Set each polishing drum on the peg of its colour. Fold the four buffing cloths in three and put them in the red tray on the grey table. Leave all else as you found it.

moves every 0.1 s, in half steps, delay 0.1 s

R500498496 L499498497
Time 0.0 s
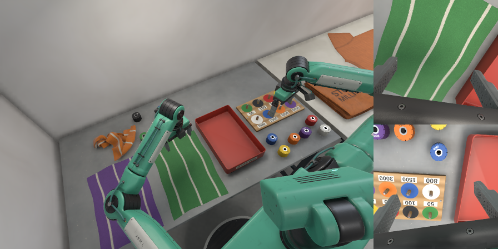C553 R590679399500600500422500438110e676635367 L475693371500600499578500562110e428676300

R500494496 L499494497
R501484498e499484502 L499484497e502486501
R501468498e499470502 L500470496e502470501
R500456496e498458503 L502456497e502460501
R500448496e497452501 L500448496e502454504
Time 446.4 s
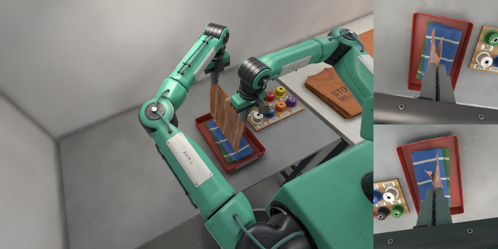C553 R543654370500600500409500459002e624612408 L519654421500600500591500541002e471612341

R549502520 L549504520
R549504520 L550502518
R548504517 L548502517
R546504516 L546502516
R542502516 L542504516
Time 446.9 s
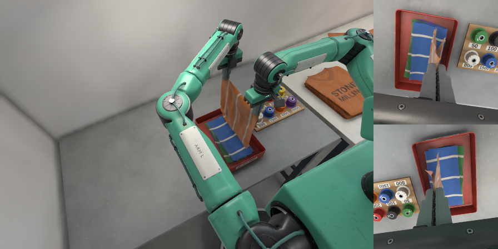C553 R556656376499600500409500458002e638614410 L533655427500600500591500541002e482613348

R536502515 L537502513
R526502511 L527502509e532496513
R516500505 L516500505
R507500500 L507498500
hold
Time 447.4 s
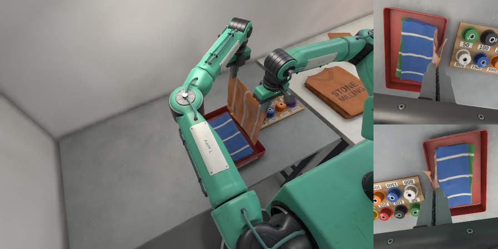C553 R563656380500600500409500458002e648616410 L540656430500600500591500541002e491613351

hold
hold
hold
hold
R498498496 L496498495
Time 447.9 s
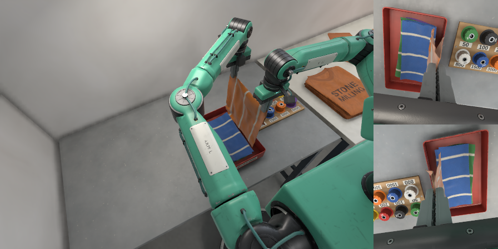C553 R563657380500600500409500459002e649616410 L540656430500600500591500541002e491613351

R496498495
Re500494500 L496498495
hold
hold
hold
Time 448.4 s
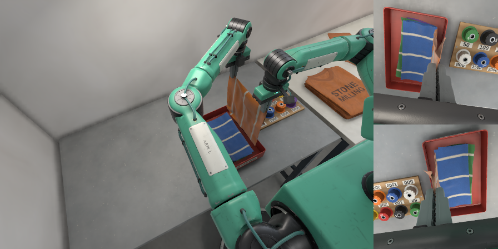C553 R563657380500600500409500459002e649615410 L540656430500600500591500541002e491613351

hold
hold
hold
hold
hold
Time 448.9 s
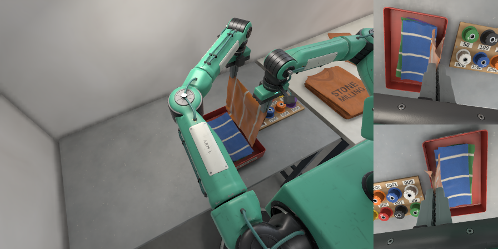C553 R563657380500600500409500459002e649615410 L540656430500600500591500541002e491613351

hold
hold
hold
hold
hold
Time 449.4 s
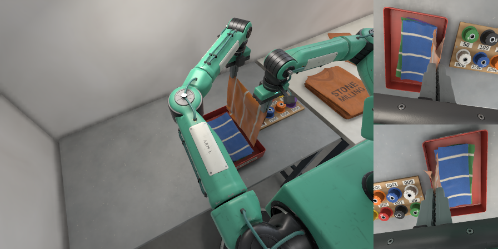C553 R563657380500600500409500459002e649615410 L540656430500600500591500541002e491613351

hold
hold
hold
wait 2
R498512496 L498512496
R496526495 L496528495
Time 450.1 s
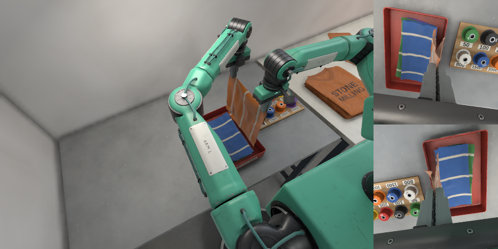C553 R563657380500600500409500459002e649615410 L540656430500600500591500541002e491613351

R491540495 L491540495
R484546492 L485544491
R473542486 L474542484
R463534480 L463534480
R458530477 L457530479
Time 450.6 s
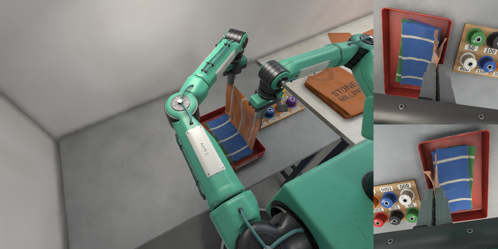C553 R560667379500600500409500459002e645621410 L537667429500600500591500541002e486619350

R456530476 L455530477
R460530478 L459530480e465512481
R460532481 L461532479e468512483
R463534480 L463532480
R463534480 L462534482
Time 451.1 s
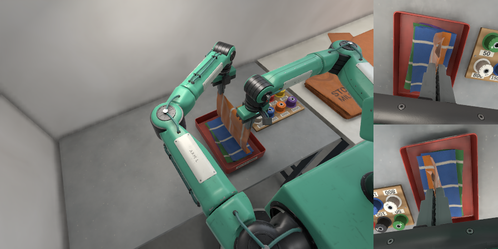C553 R549676373500600500409500459002e632626410 L525675423500600500591500541002e475623345

R463534480e461514495 L462534482
R463536480 L463536480
R465538481 L465538481
R465538481 L464538483
R465536484500500504500 L466538482499500502500
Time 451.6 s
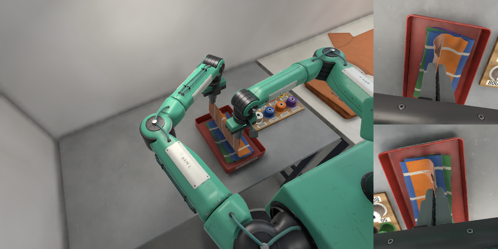C553 R538686369500600500409500459002e621631409 L515686419500600500591500541002e467628339

R470536484 L468536483498500503500
R481522489498500503500 L483522490
R494506494 L496506495
hold
hold
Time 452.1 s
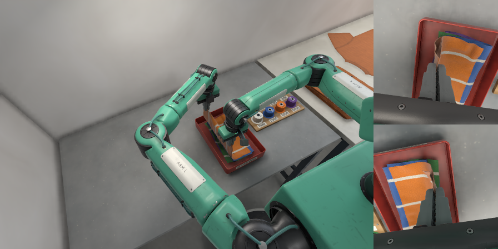C553 R532694366498600499409498459002e615636407 L509693416499600499591501541002e463632336

hold
hold
L503496499
R503498499 L504496500
hold
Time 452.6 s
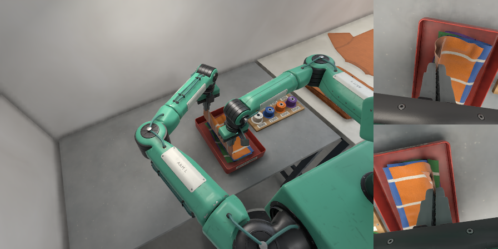C553 R532694366498600499409498459002e615636407 L509693416499600499591502541002e463632336

R503498499
hold
hold
hold
hold
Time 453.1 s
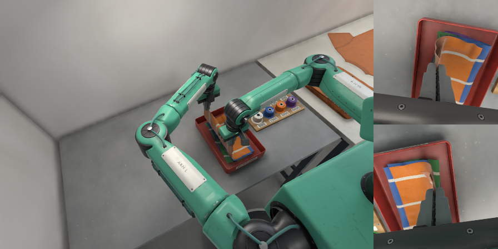C553 R532694366498600499409498459002e615636407 L509693416499600499591502541002e463632336

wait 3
R490520494499500502500 L490520494501500503500
R485540491500500504500 L485540491500500504500
R498548496499500506500 L496548495497500505500
R515544507499500506500 L516544505497500505500
R529542510497500505500 L530544511499500506500
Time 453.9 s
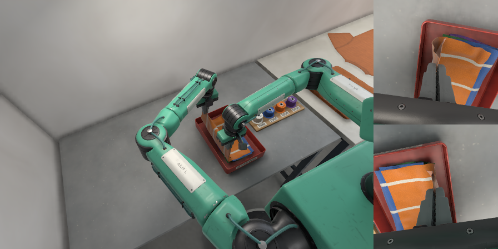C553 R530701365496600498409496459002e615640406 L507700415497600498591504541002e463635336

R533542511497500505500 L532540513e537514527
R532538513499500506500 L533538511500500504500e540514527
R534534514499500506500 L535532512499500506500
R538528514498500503500 L538528514
R542524519498500503500 L541522518500500504500
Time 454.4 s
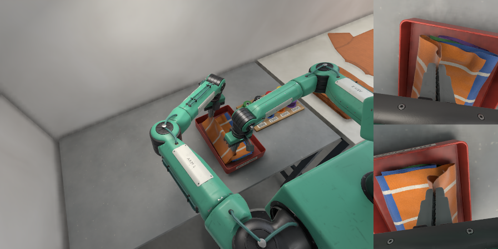C553 R538712369491600496409490459002e627647408 L515712419492600496591509541002e473640342

R545520518497500505500 L545520518499500506500
R545520518497500505500 L548520517497500505500
R543524517498500503500 L546524516497500505500
R542528516498500503500 L540528515500500504500
R537532516499500506500 L536532515500500504500
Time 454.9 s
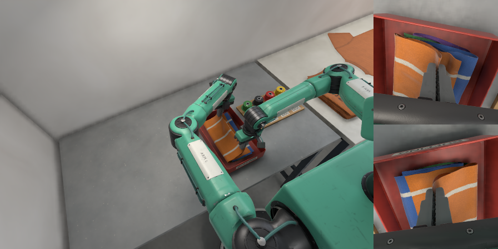C553 R550719374487599494410486459002e642650408 L527718424487599494590514541002e488644349

R534534514499500506500 L534532514500500504500
R527530509497500505500 L529528510499500506500
R517520506 L519520504
R508510502499500502500 L507510500499500502500
R501502498
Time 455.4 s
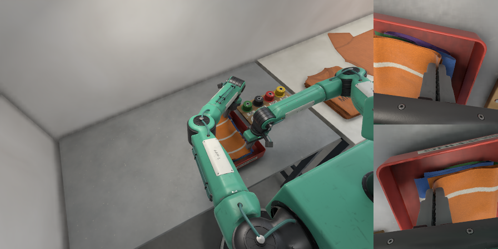C553 R559727378483598492411481460002e655653406 L536726428483598492589519541002e501649353

hold
L499496497
hold
hold
hold
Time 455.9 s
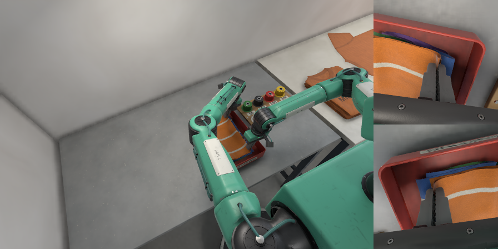C553 R559727378482598492411481460002e655654406 L536727428483598492589519541002e502649353

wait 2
R503498499500500500514 L501496498502500501515
R506496501500500500517 L505496499502500501517
R506496501 L507496500500500500500
R504498500 L505498499
R501498498 L501496498
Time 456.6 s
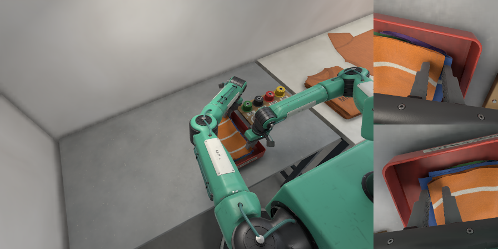C553 R560727379482598492411481460019e657653406 L537727429483598492589519541019e503649353

R499494497 L499492497
R499484497 L499484497e506486506
R501474498 L500474496e501482505
R501458498 L500456496
R500448496501500498514 L499446495501500498514
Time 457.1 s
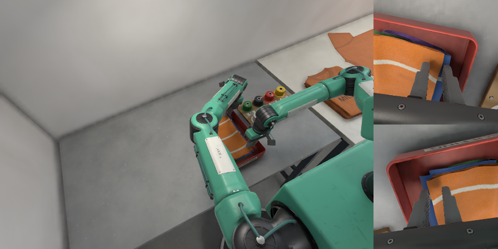C553 R561724379482598492411481460019e657652406 L537724429483598492589519541019e503647354

R495444492504500493500 L495442492504500493500
R491444488506500490519 L491444488505500489521
R486446484507498485500 L486446484507500485500
R485448482509500482516 L484448483508500484516
R485448482508500484500 L484448481505500484500e448478482
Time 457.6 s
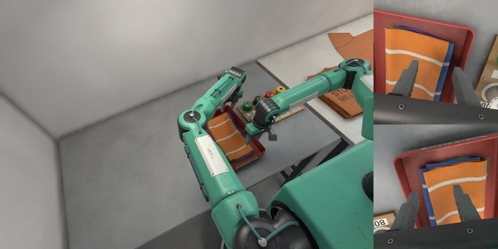C553 R559710377489599495410488459051e651644408 L536709427490599496590511541051e492640351

R485448482506500487513 L484448481504500486513
R485448482503500490500 L484446481503500490500
R481448481503500495512 L481448481502500497513
R479448480 L481448481
R481448481500500500512e469466500 L481448481500500500512
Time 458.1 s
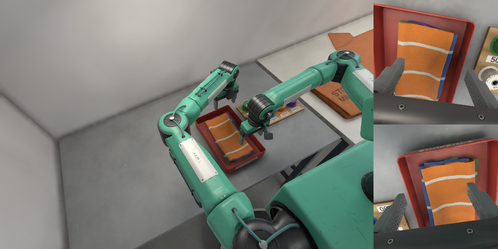C553 R555696373500600500409500458092e638635410 L531695423500600500591500541093e478634346

R481448481 L478448482
R480452483500500500506 L481450481500500500505
R483462485 L484460483
R490472489 L490470489e493484496
R497484493e495492501 L494484494e498488499
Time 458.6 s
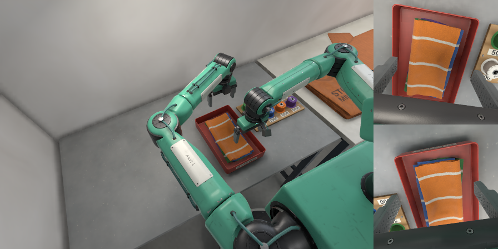C553 R549683369500600500409500458110e631627410 L526683418500600501591500541110e472629342

Re497502501
hold
hold
hold
hold
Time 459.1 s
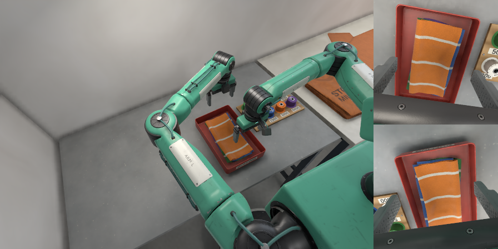C553 R549681368500600500409500458110e630626410 L525681418500600500591500541110e471627342

hold
hold
hold
hold
hold
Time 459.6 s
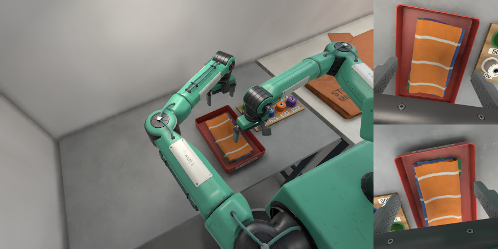C553 R549681368500600500409500458110e630626410 L525681418500600500591500541110e471627342

hold
hold
hold
hold
hold
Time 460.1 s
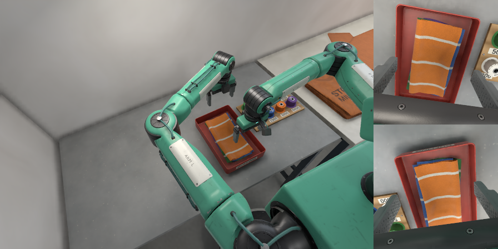C553 R549681368500600500409500458110e630626410 L525681418500600500591500541110e471627342

done
